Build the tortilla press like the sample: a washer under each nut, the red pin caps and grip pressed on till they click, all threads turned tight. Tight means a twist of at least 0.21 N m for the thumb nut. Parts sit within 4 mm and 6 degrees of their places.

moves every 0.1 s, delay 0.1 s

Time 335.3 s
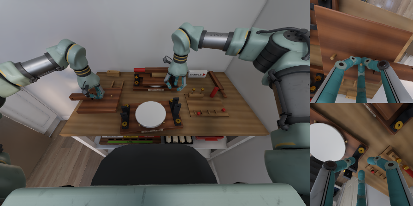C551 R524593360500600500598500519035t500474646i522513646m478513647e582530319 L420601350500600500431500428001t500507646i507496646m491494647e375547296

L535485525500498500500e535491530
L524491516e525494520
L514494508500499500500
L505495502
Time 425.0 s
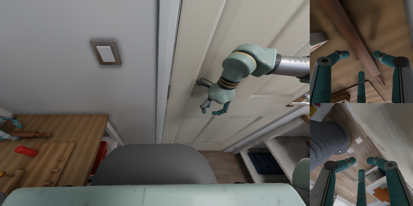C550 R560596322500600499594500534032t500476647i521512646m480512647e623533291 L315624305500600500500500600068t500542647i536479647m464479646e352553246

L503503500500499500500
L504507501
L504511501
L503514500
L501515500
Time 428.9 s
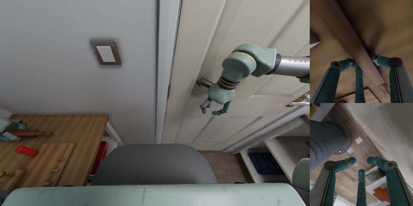C550 R560596322500600499594500534032t500476647i521512646m480512647e623533291 L316632305500600500500500600021t500530647i505489641m493489641e352554247

R532499474 L514472498501501500500
R536500469 L528466496501503500500
R535499470 L543464495501505500500t500458473i495530486m507529486
R530499474 L553466495500506500500
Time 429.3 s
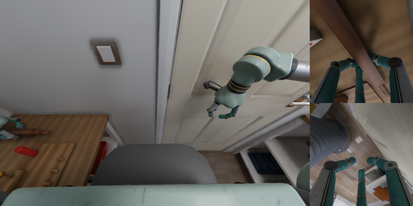C550 R568596316500600499594500534032t500476647i521512646m480512647e630534281 L319626305500600500500500600021t500530647i505489641m493489641e352552244

R520499483 L559469495500507500500
R511500491 L561471496500507500500
L562471495500507500500
L562471495500507500500
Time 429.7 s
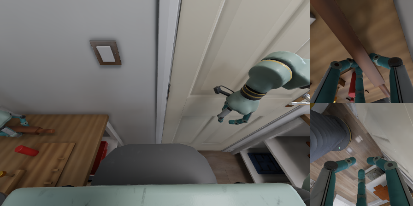C550 R575596311500600500594500534032t500476647i521512646m480512647e634537273 L335616304500600501507499600021t500530646i505489641m493489641e351549236

L563471494500507500500
L563471494500507500500
L563471494500507500500
L563471494500507500500t500457473i496530487m506529487
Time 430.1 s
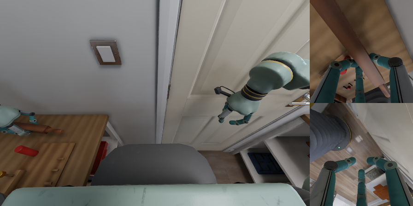C550 R575597310500600499594500534032t500476647i521512646m480512647e634537272 L355608303500600501515499599021t500530646i505489641m493489641e351548232

L563471494499507499500
L562471494499507499500
L562471494500507499500
L561472494500506500500
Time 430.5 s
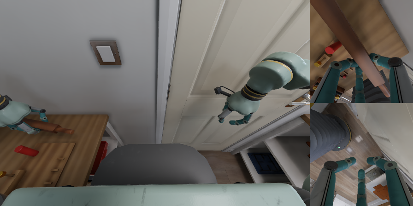C550 R575597310500600499594500534032t500476647i521512646m480512647e634537272 L374599302500600500522500597021t500530646i505489641m493489642e351547235

L556475495500506500500
L548478495500505500500e504500533
L532485497e503498524
hold
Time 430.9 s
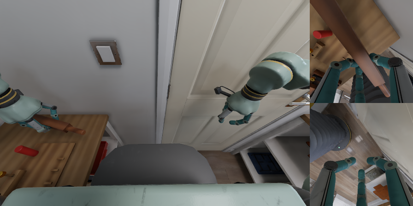C550 R575597310500600499594500534032t500476647i521512646m480512647e634537272 L391592300500600501529500596021t500530646i505489641m493489642e352548244

L507496498
hold
hold
hold
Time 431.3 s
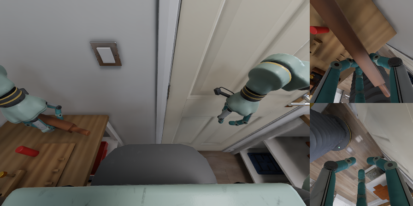C550 R575598310500600499594500534032t500476647i521512646m480512647e634537272 L396591300500600500530500595021t500530646i505489641m493489642e352549247

hold
hold
L500499499
hold
hold
L500499499
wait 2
B499500503
B496501510
B492501522
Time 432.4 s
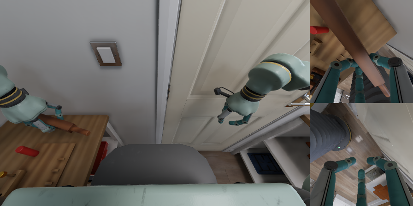C550 R575598310500600499594500534032t500476647i521512646m480512647e634537272 L396591300500600500530500595021t500530646i505489641m493489642e352549247

B488502534
B484502546
B481503555
B477503564
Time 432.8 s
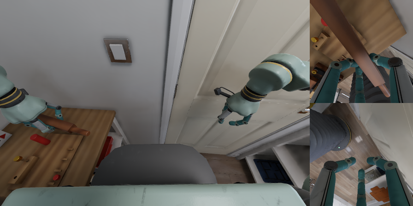C551 R575598310500600499594500534032t500476647i521512646m480512647e634537271 L396591299500600500530500595021t500530646i505489641m493489642e352548246

B475504571
B473503576
B472503580
B471503582
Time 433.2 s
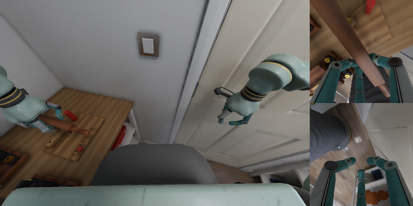C550 R575597310500600499594500534032t500476647i521512646m480512647e635537272 L396591300500600500530500595021t500530646i505489641m493489642e352549246

B471504582
B472503580
B473503576
B475503570
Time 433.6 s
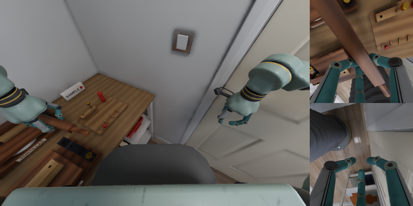C550 R575597310500600499594500534032t500476647i521512646m480512647e635537272 L396591300500600501530499595021t500530646i505489641m493489642e352549247

B478503563
B481503555
B484502545
B488502533
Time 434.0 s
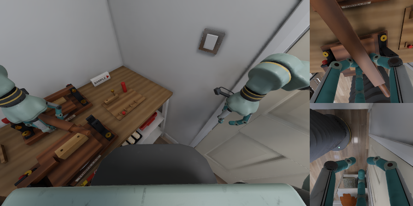C550 R575597311500600499594500534032t500476647i521512646m480512647e635537273 L396591300500600501530499595021t500530646i505489641m493489642e352549248

B493501521
B497501510
B499502508
B499505514
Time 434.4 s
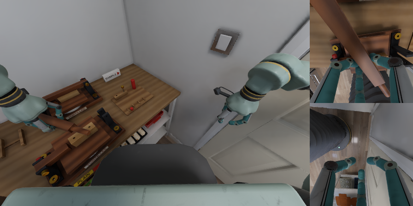C550 R575597311500600499594500534032t500476647i521512646m480512647e634537273 L396591300500600501530499595021t500530646i505489641m493489642e352549248

B498509527
R498497497 B497513539
B496517550
B494521559
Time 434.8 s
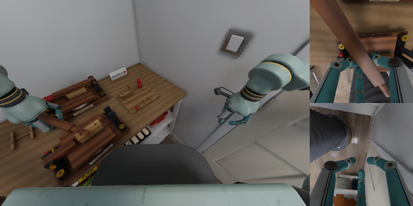C550 R575598310500600499594501534032t500476647i521512646m480512647e633537272 L395591300500600500530500595021t500530646i505489641m493489642e351549246

B493523567
B493525573
B493526578
B492528581
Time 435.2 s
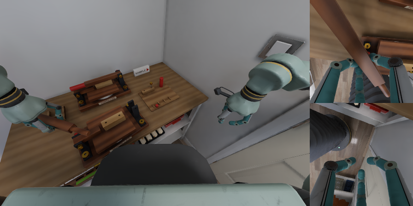C550 R575597310500600499594500534032t500476647i521512646m480512647e634537272 L396591300500600500530500595021t500530646i505489641m493489642e352549247

B492528582
B492527581
B492526579
B492525574
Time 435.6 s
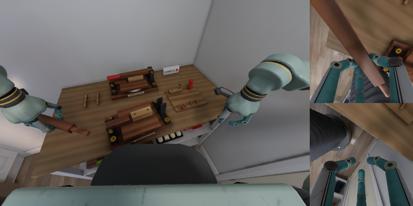C550 R575597310500600499594500534032t500476647i521512646m480512647e635537272 L396591300500600500530500595021t500530646i505489641m493489642e352548246

B494523568
B495520560
B496517551
B496514540
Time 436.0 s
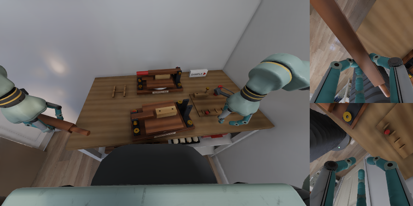C550 R575597310500600499594500534032t500476647i521512646m480512647e635537272 L396591300500600501530499595021t500530646i505489641m493489642e353549247

B497510529
B498506517
hold
hold
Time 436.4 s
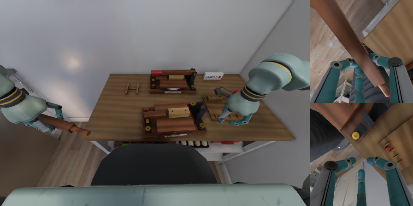C550 R575597310500600499594500534032t500476647i521512646m480512647e635537272 L396591300500600501530499595021t500530646i505489641m493489642e353549247

hold
hold
hold
hold
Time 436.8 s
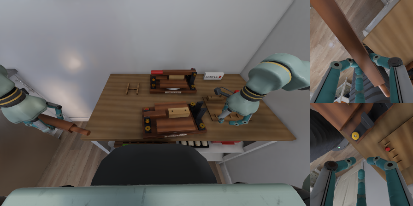C550 R575598310500600499594500534032t500476647i521512646m480512647e634537272 L395591300500600500530500595021t500530646i505489641m493489642e351549247

R512500512500510500500t500496500i503502500m496502500
R526503527500521500500
R542505544500534500500
R553507555500542500500
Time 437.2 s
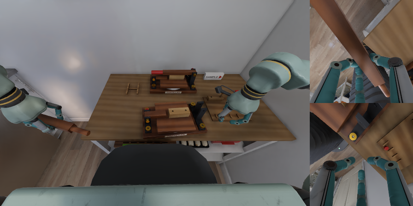C550 R578598313500600499596500527037t500473647i523513646m477513647e635538272 L396591300500600501530499595021t500530646i505489641m493489642e352549247

R559507561501547499500
R561508563501549499500
R561507564501550499500
R561508565501551499500
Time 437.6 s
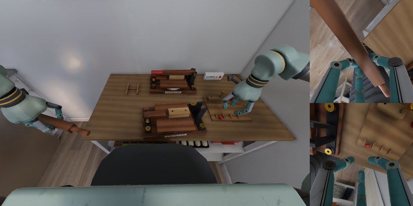C550 R594600331500600499598500481039t500472647i524514646m476514647e634540273 L396591300500600500530500595021t500530646i505489641m493489642e352549247

R561508566501551499500
R559508566501551499500
R553507559501546499500
R545506551501540499500
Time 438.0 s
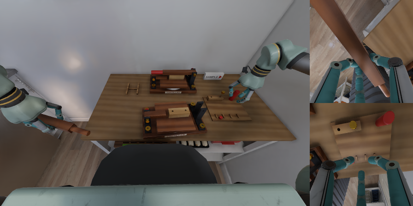C550 R613603352499600499574500433039t500472647i524514646m476514647e629541283 L396591300500600500530500595021t500530646i505489641m493489642e352549247

R539505545501535499500e463505547
R533508538501529499500e460507546
R527511531501524499500
R518510520501516499500
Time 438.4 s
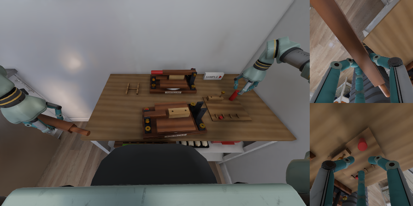C550 R626605367499600499541499409039t500472647i524514646m476514647e619542297 L396591300500600500530500595021t500530646i505489641m493489642e352549246

hold
R504502503501504499500
hold
hold
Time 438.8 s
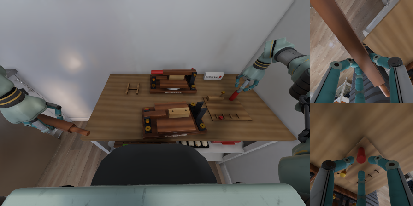C550 R631608372500600500528500404039t500472647i524514646m476514647e612545304 L396591299500600500530500595021t500530646i505489641m493489642e352548246

hold
hold
hold
R499498499
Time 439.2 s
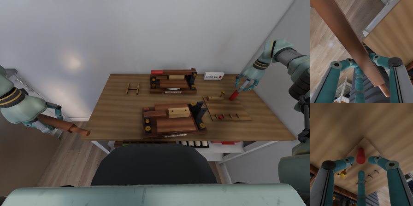C550 R631608373500600500527500404039t500472647i524514646m476514647e612545305 L396591300500600500530500595021t500530646i505489641m493489642e352548246

R498498498
R498498498
hold
hold
R501503499
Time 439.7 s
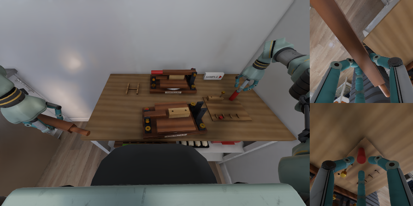C550 R630608373500600500527500404039t500472647i524514646m476514647e612545304 L396591300500600500530500595021t500530646i505489641m493489642e352548247

R502508500
R502513500
R501515499
R500516498
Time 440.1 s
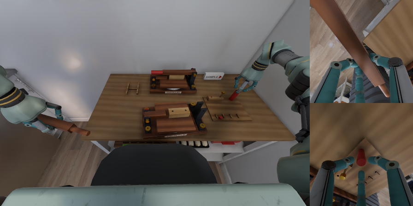C550 R631611373500600500528500404039t500472647i524514646m476514647e611546305 L396591300500600500530500595021t500530646i505489641m493489642e352548246

R500515498
R500511498
hold
hold
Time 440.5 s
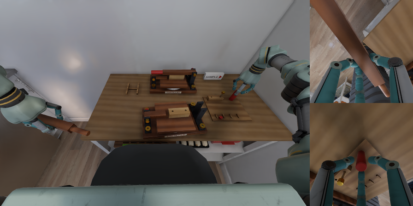C550 R631616373500600500527500404039t500472647i524514646m476514647e610549306 L396591300500600500530500595021t500530646i505489641m493489642e352548246

hold
hold
Rt500509500i493496500m508495500
Rt500504499i499499499m502499499
Rt500507497i492496497m509495496
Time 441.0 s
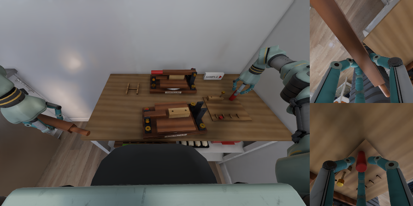C550 R631616373500600500527500404033t500476647i521512646m479512647e610549306 L396591300500600500530500595021t500530646i505489641m493489642e352548246

Rt500505500i496498500m505497500
Rt500503501m503498501
Rt500498501i502501501m499501501
Rt500503498i494496497m507496496
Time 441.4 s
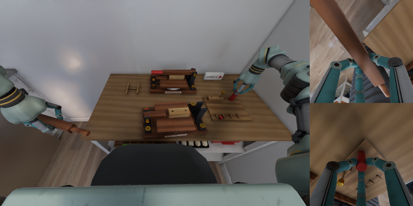C550 R631616374500600500527500404025t500480647i518511646m482510647e610549306 L396591300500600500530500595021t500530646i505489641m493489642e352548246

Rt500510494i487492492m514492491
Rt500513494i484491491m516491491
Rm514492492
Rt500511495
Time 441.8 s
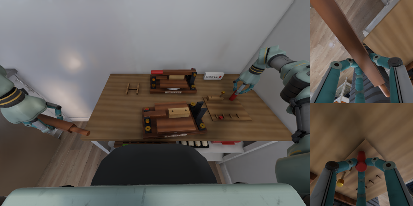C550 R631616373500600500527500404022t500481645i517509645m484509645e610549306 L396591300500600500530500595021t500530646i505489641m493489642e352548246

Rt500506497i491496496m508495496
hold
hold
R500491498i492495496 L512499511498501495500
R498481497501500501500 L525500523495503489500
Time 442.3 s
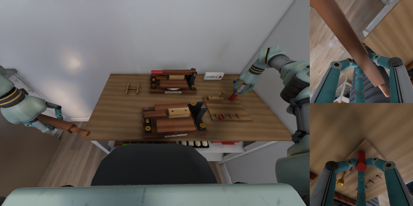C550 R631616373500600500527500404022t500480645i517510645m484509645e610549306 L396591300500600500530500595021t500530646i505489641m493489642e352548246

R493463496501499501500 L540502537491505483500
R484449494501497502500 L548503545489506480500
R469441490502494503500 L554503549488507478500
R455440486503491504500 L555503551488507477500
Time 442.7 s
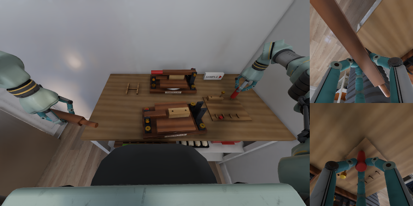C550 R630608373499600501528501404022t500480645i517509645m484509645e612544304 L405592309514599492534502594021t500530646i505489641m493489642e354551260

R441446481505488505500 L556503551489507476500
R432453478506486506500t500508497i490495496m510495496 L556504551489507475500
R427460477507485507500t500509496i489494494m511494494 L557504551490506475500
R423465477507485507500t500511495i487493493m513493493 L557505552490506475500
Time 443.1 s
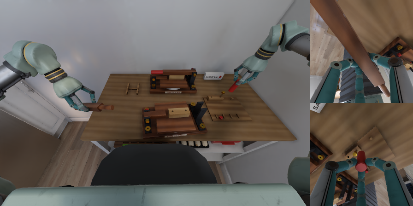C550 R614591369495600505539507408022t500480645i517509645m484509645e620535294 L423593324537590478542505591021t500530646i505489641m493489642e364557280

R422468477507485507500i486492492m514492492 L557505552490505475500
R421469477507484507500 L556505552491505475500
R421469477507484507500 L556505551491505474500
R421469477507484507500 L554506548491505475500
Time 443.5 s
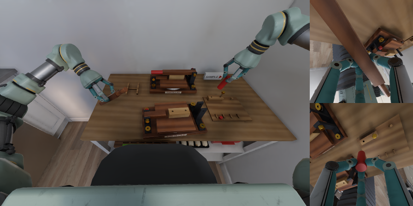C550 R590581362487598511552517416022t500481645i517509644m484509645e623532289 L441594340557574465549503587021t500530646i505489641m493489642e378564298

R423470477508485506500 L543513537493503480500
R425471478508485506500 L529519525496502487500
R429472478508486505500 L515517512
R431473479508487505500 L506511504
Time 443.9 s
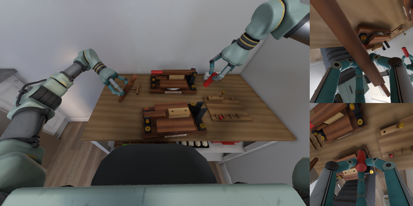C551 R566572355478596516564527428022t500480645i517509644m484509645e621529291 L456597353571556456553499585021t500530646i505489641m493489642e395568310

R433474480508488504500t500507497i492496496m508496496
R435475481509488504500
R436475481509488504500
R437476481509488504500
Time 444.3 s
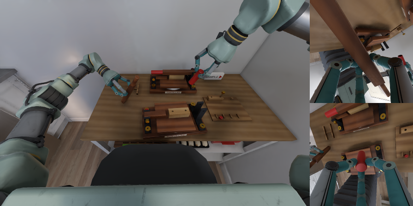C551 R545564350472594521571535440022t500480645i517510645m484509645e616526296 L458601355572554456553498584021t500530646i505489641m493489642e398570312

R436476481508488503500
R436475481508488503500e467483522
R436475481509488503500
R436475481509488504500
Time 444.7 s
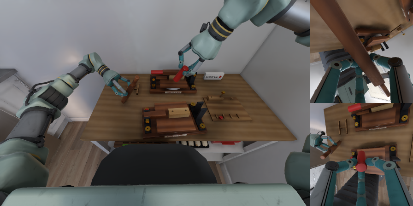C551 R525557345466590526577543453022t500480645i517510645m484509645e607522302 L458601355572554456553498585021t500530646i505489641m493489642e398570312

R437475481509488504500
R437476482509488504500
R440480484508489503500
R446486487507491503500
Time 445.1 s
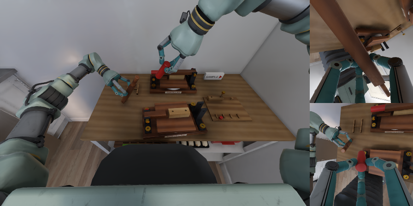C551 R505549339459586529581549467022t500480645i517510645m484509645e596516308 L458601355572554456553498585021t500530646i505489641m493489642e398570312

R458498493505493502500
R471508499
R484510501
hold
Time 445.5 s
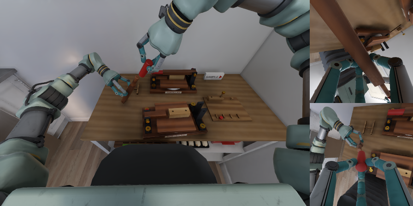C551 R490547337455584531582553478022t500480645i517510645m484509645e585514313 L458601355572554456553498585021t500530646i505489641m493489642e399570312

hold
hold
R501499498
hold
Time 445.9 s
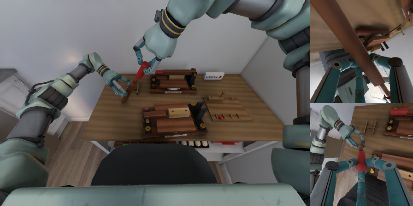C551 R488549337454583531582553478022t500480645i517510645m484509645e583515314 L458601355572554456553498585021t500530646i505489641m493489642e398570312

hold
R501499499
R502499499
L502498497
R502499499
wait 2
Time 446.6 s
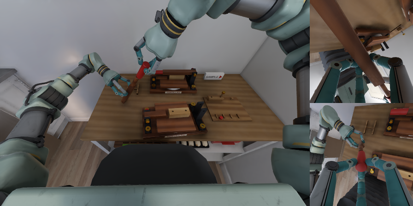C551 R488549338454583531582553478022t500480645i517510645m484509645e584515314 L458601355572554456553498585021t500530646i505489641m493489642e398570312

hold
R500499499
R499500500
R497501501
R495502502
R495503503
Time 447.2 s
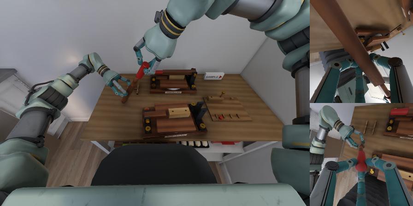C551 R488550338454583531582553478022t500480645i517510645m484509645e583516314 L458601355572554456553498585021t500530646i505489641m493489642e398570312

R496504502
R497505502
R497505501
R497505501
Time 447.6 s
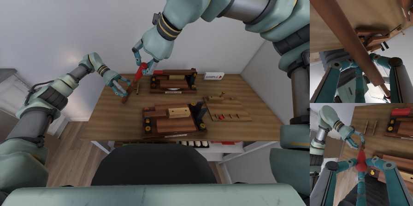C551 R486551339454583531582553478022t500480645i517510645m484509645e582516315 L458601355572554456553498585021t500530646i505489641m493489642e398570311

R497505500
R497506500
R498506501
R498504500
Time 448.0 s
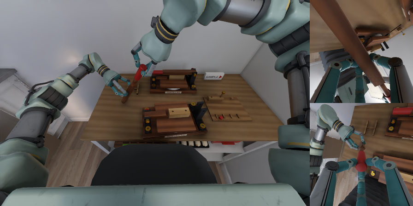C551 R485553340454583531582553478022t500480645i517510645m484509645e581517316 L458601355572554456553498585021t500530646i505489641m493489642e398570312

R499502500500500500500
hold
hold
hold
R498505501t500509496i488493494m511493494 L500499498t500457471i495530486m507529485
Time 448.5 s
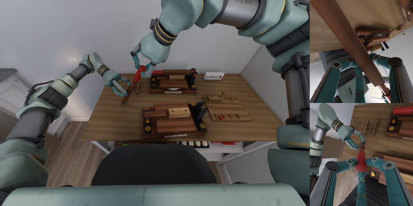C551 R484555340454584531582553478022t500480645i517510645m484509645e580518317 L458601355572554456553498585021t500530646i505489641m493489642e398570311

R494512503t500518491i478488487m521487487 L500500499t500456471i494531486m508530485
R491519505t500522487i473485481m527484481 L499501499
R489521506499500499500t500522487 L499501500
R489522506i474484481
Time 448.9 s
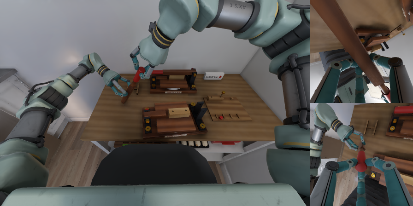C551 R483558341454583531582553478021t500481645i516509644m484509644e579520318 L458601355572554456553498585021t500530646i505489642m493489642e398570312

R489521506 L500499499
R489521506m527484481 L501499498
R490520505
R493515504
